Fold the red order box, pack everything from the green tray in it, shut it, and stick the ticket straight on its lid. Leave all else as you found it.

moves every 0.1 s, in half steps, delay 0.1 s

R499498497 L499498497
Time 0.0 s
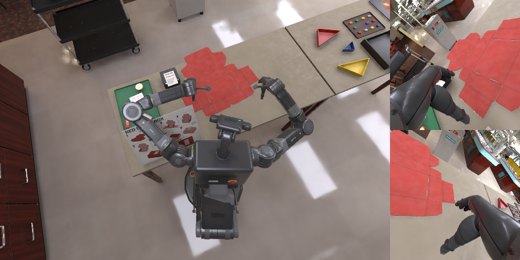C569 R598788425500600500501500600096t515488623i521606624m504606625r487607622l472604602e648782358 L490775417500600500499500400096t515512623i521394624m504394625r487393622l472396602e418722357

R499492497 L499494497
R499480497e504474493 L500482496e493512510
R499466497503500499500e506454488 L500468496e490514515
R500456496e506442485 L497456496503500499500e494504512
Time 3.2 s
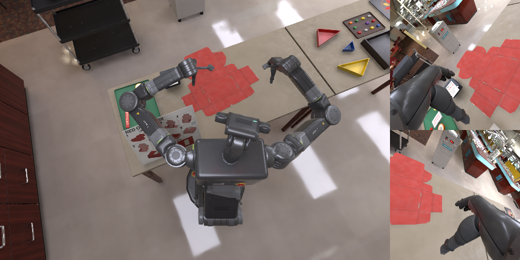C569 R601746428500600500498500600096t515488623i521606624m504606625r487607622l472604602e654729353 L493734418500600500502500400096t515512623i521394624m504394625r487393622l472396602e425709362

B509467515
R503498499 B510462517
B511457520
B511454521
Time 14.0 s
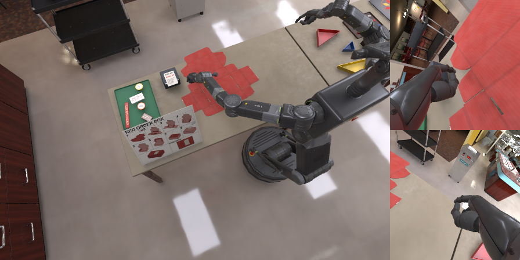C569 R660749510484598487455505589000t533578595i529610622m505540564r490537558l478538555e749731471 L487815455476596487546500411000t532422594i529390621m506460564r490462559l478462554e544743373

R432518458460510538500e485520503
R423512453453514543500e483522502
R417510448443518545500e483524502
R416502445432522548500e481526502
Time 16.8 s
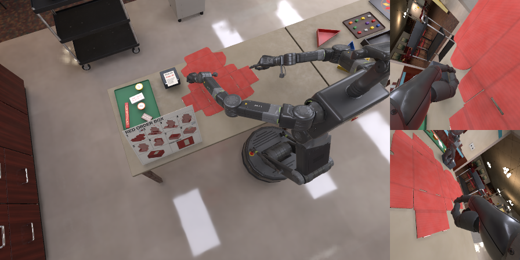C569 R605802471487596523404482519000t533578595i529610622m505540564r490537558l478538555e713759469 L487815455476596487546500411000t532422594i529390621m506460564r490462559l478462554e544743374

R532528433463516476500e482490504
R529520443471514478500e485492503
R527516456478510482500e487494503
R521510468487506486500e490494502
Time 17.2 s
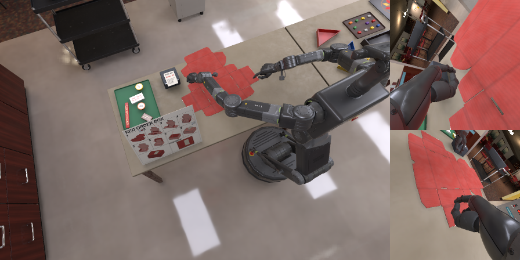C569 R612808458504600502405503531000t533578595i529610622m505540564r490537558l478538555e710758470 L487815455476596487546500411000t532422594i529390621m506460564r490462559l478462554e544743374

R515504479491504491500e493496501
R508500488496502495500
R505500496
hold
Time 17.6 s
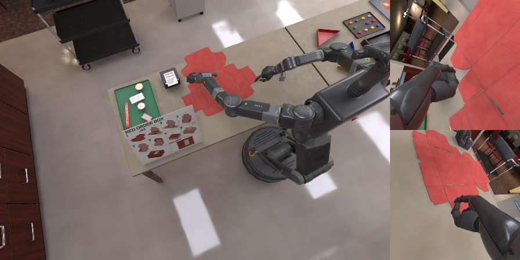C569 R614809455508600497406509533000t533578595i529610622m505540564r490537558l478538555e710757470 L487815455476596487546500411000t532422594i529390621m506460564r490462559l478462554e544743374

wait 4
R504496500
hold
hold
hold
R505522498500502500500 L504496500
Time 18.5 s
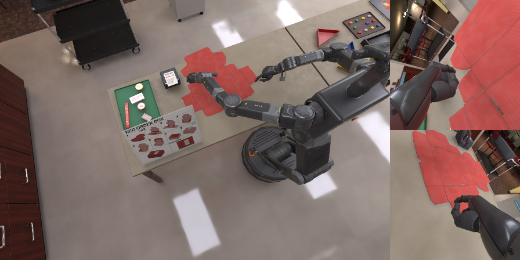C569 R614809455508600497406509533000t533578595i529610622m505540564r490537558l478538555e710757470 L487815455476596487546500411000t532422594i529390621m506460564r490462559l478462554e544743374

R506542496500504500500 L506498501
R506534496
R503510499
L504496497
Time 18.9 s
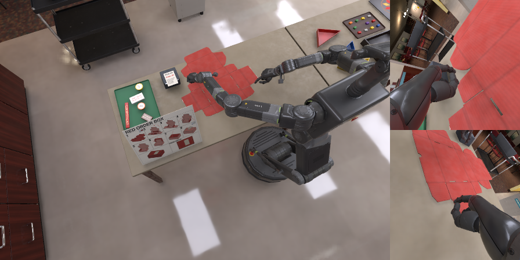C569 R615815455508600497406509534000t533578595i529610622m505540564r490537558l478538555e711760468 L487815455476596487546500411000t532422594i529390621m506460564r490462559l478462554e544743374

hold
hold
hold
hold
R500522500 L504520500
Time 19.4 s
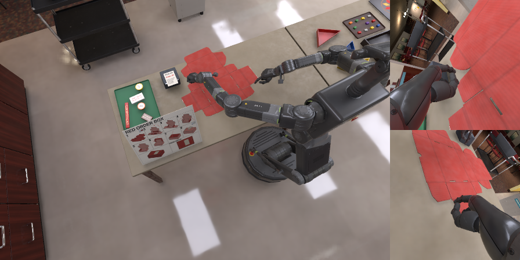C569 R615815455508600497406509534000t533578595i529610622m505540564r490537558l478538555e711760468 L487815455476596487546500411000t532422594i529390621m506460564r490462559l478462554e544743373

R497544501 L507542499
R497546501499498502500 L511544501
R494530504501496503500 L513526502
R485514508501494503500 L523510503
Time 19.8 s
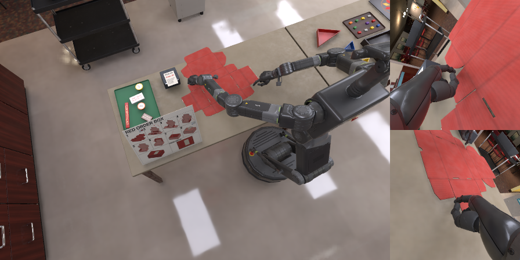C569 R613823456508600497406508533000t533578595i529610622m505540564r490537558l478538555e710764466 L489824455476596487546500411000t532422594i529390621m506460564r490462559l478462554e547747376

R478504511502494505500 L534500504
R495498511501500503500i500501499 L536496505
R520498506500508500500i500500499 L537498508
R546496503500518500500e534500504 L547496513
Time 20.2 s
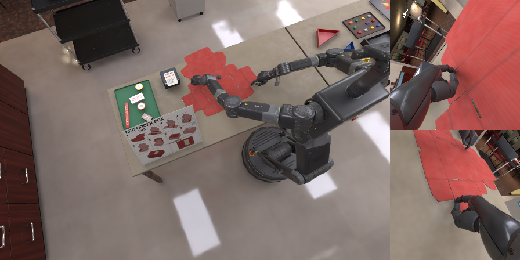C569 R612824458507600497406507533000t533578595i529610621m505540564r490537558l478538555e710764466 L495824456476596488546500411000t532422594i529390621m506460564r490462559l478462554e546747374

R557496502500524500500 L561496518
R563496505499526497500 L566496520
R560496506499526497500 L566498520e503498508
R560498506499526497500 L566498520
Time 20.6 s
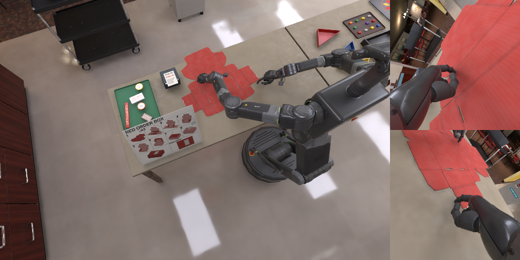C569 R624824459507600496414508550000t533578595i529610621m505540564r490537558l478538555e720765465 L508824461476596487546500411000t532422594i529390621m506460564r490462559l478462554e545747374

R558498505499526497500 L564498520
R558498505499526497500 L567498519
R558496505499524497500 L565496518
R557498507498524499500 L564498520
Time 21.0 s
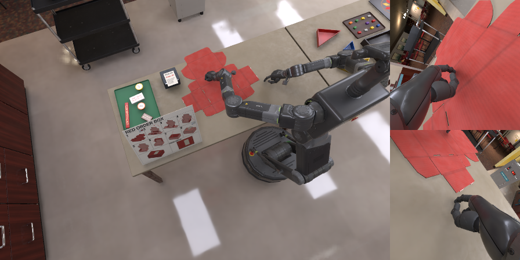C569 R636823460507600494425510565000t533578595i529610621m505540564r490537558l478538555e729766463 L522824465476596488546500411000t532422594i529390621m506460564r490462559l478462554e547748376

R555498506496526498500 L564498520
R555498506497526496500e537494494 L564498520e513502523
R554496508499526497500e537492494 L564498520e512502524
R554496508498526499500e538492492 L562498519502500496500e513506523
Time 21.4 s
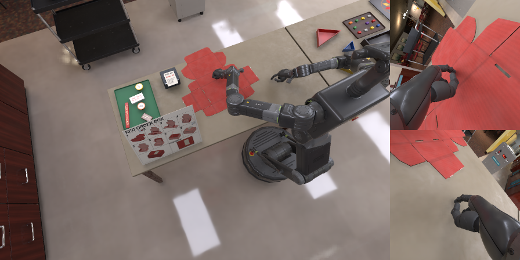C569 R648823462507599491439512578000t533578595i529610621m505540564r490537558l478538555e738765462 L535824470476596487546500411000t532422594i529390621m506460564r490462559l478462554e549749380

R554498508498524499500 L562498519504500493500e512508515
R555498510499522497500 L561498518506500488500
R554498512497518496500 L561500518508500484500
R556496513499510493500 L559500517510500480500
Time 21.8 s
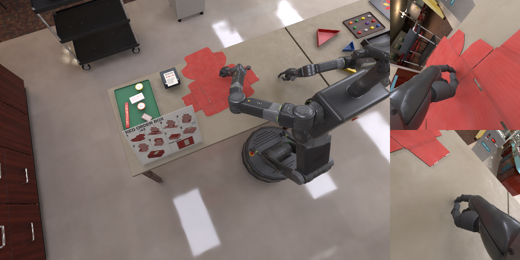C569 R660823464506599488453513587000t533578595i529610621m505540564r490537558l478538555e747763460 L549824474484598492547500412000t532422594i529390621m506460564r490462559l478462554e552751382

R560496515504504488500 L561500518510500480500
R557494516506500485500 L560500515510500480500
R557496516507500481500 L559500517510500480500
R545496512506500483500 L547500513e509506509
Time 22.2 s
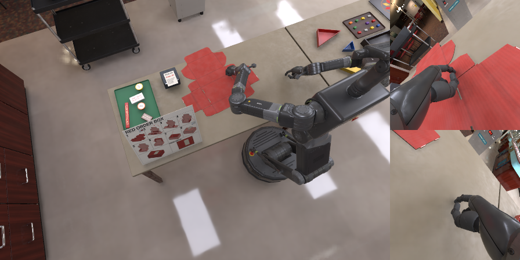C569 R673822468516598491456515588000t533578595i529610621m505540564r490537558l478538555e754759459 L562825478498600499547500412000t532422594i529390621m506460564r490462559l478462554e554754383

R532496508504500488500 L536500509e509502514
R516496504503500495500 L518498505e505500507
R507496499 L506496501501500498500e501498503
R509490496500500496500 L493490496
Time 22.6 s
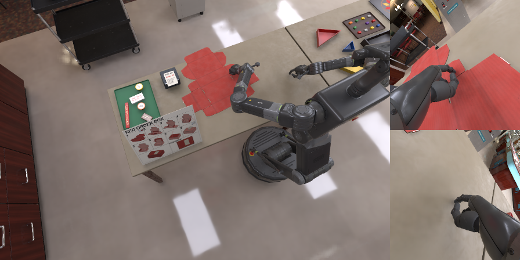C569 R677822469521597494457515589000t533578595i529610621m505540564r490537558l478538555e756757458 L567825480500600500547500412000t532422594i529390621m506460564r490462559l478462554e555755385

R512480495 L483480494499500502500
R502458510504500497500 L480460485495500509500
R486446531507498499500e488478519 L482444473492500516500
R464462565509498500500e471486526 L472458445489500521500
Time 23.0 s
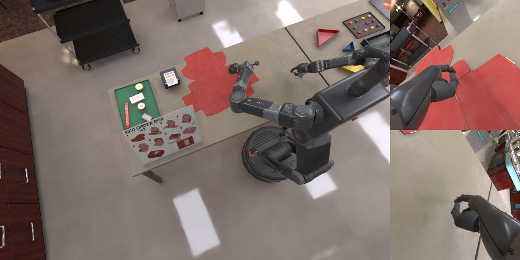C569 R677815472523597496457514589000t533578595i529610621m505540564r490537558l478538555e756754460 L563817477494600497547500412000t532422594i529390621m506460564r490462559l478462554e552751383

R448490597511498501500e455498526 L462480422488500523500
R441504609513498502500e447506524 L462498424490500520500
R441504611513496502500e445506524 L471498442491500513500
R442504608513496502500e442506522 L485498468494500508500
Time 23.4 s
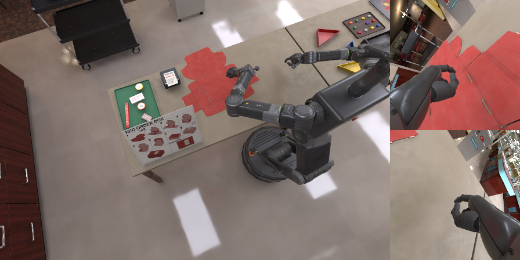C569 R666814495523597504455507589000t533578595i529610621m505540564r490537558l478538555e745755466 L555815462480597490547500412000t532422594i529390621m506460564r490462559l478462554e546747374

R448504601512498504500e441504519
R458502582510498503500 L501498498
R469502560508498502500
R484500532
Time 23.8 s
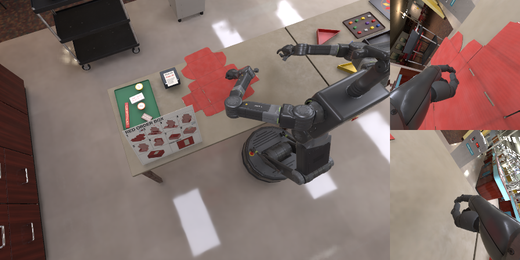C569 R656815513522597510453502588000t533578595i529610621m505540564r490537558l478538555e734755469 L554815461479597489547500412000t532422594i529390621m506460564r490462559l478462554e546747374

R495498509
hold
hold
hold
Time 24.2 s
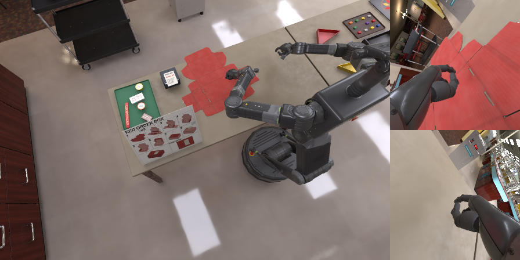C569 R655815514522597511453500588000t533578595i529610621m505540564r490537558l478538555e733755469 L554815461479597489547500412000t532422594i529390621m506460564r490462559l478462554e546747374

hold
hold
L499500497
R501498498
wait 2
R476498463496486503500 L460496482
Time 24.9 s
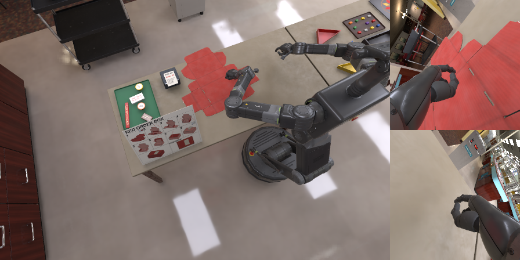C569 R655815514522597511453500588000t533578595i529610621m505540564r490537558l478538555e733755469 L554815461479597489547500412000t532422594i529390621m506460564r490462559l478462554e546747374

R452496428491474504500 L417496464
R438494407489468503500 L390496452499500502500
R434494405488466505500e479504502 L384496449e476474442
R438496407488466505500e476502503 L384496449e480472447
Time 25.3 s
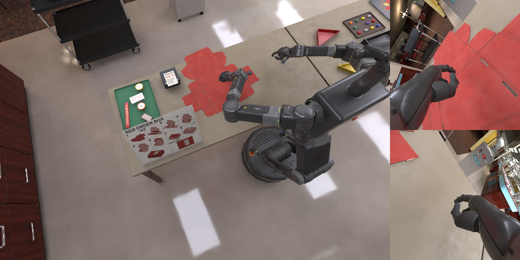C569 R645815500517598509438504578000t533578595i529610621m505540564r490537558l478538555e730757469 L537815454478597488546500411000t533422594i529390621m506460564r490462559l478462554e541743362

R438494407488464505500 L383494451499500502500e484476452
R439494408488464505500 L385494452e489480456
R438496407488466505500 L385494452501500503500e491484464
R438496407487466504500 L384496449e494486472
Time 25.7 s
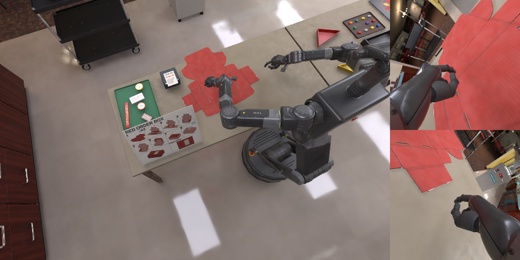C569 R631814480512599504419507559000t533578595i529610621m505540564r490537558l478538555e723759469 L512815443477597488546499411000t532422594i529390621m506460564r490462559l478462554e538739353

R438496410487466504500 L388496451499500502500
R441500413488470505500 L395500455
R447510419491474504500 L410508460501500503500
R464528448 L444526473
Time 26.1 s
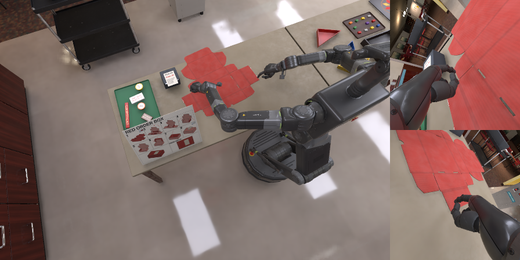C569 R617815460509600498408509538000t533578595i529610621m505540564r490537558l478538555e713762467 L488815433477596487547500411000t532422594i529390621m506460564r490462559l478462554e538738351

R483542476497496501500 L477540488
R496544494499500502500 L499540497499500502500
R501532498 L504530500
R503516499 L505514498
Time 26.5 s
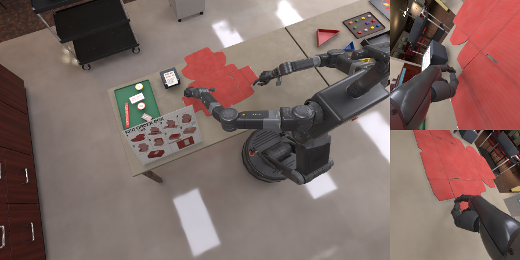C569 R613823455508600497406509534000t533578595i529610621m505540564r490537558l478538555e710766464 L482823431476596487546500411000t532422594i529390621m506460564r490462559l478462554e539742354

R503504499
L503498499
Ri499500501
hold
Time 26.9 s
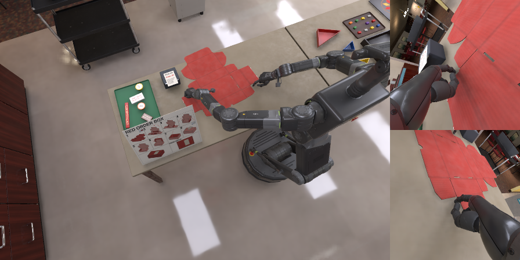C569 R613824455508600497406508534000t533578595i529610621m505540564r490537558l478538555e710767464 L482825431476596487547500411000t532422594i529390621m506460564r490462559l478462554e539743354

Ri499499501
L503498499
L504498500i500500501
L505498498
hold
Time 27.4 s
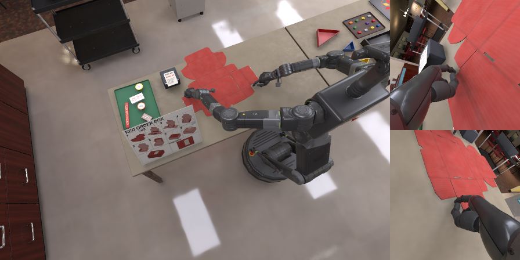C569 R613824455508600497406508534000t533578595i529609622m505540564r490537558l478538555e710767464 L482825431476596488547500412000t532422594i529390621m506460564r490462559l478462554e539743354

L503498499i500499500
Li500501500
hold
R503502499 L503500499
R503506499i500500499 L503504499i501500500
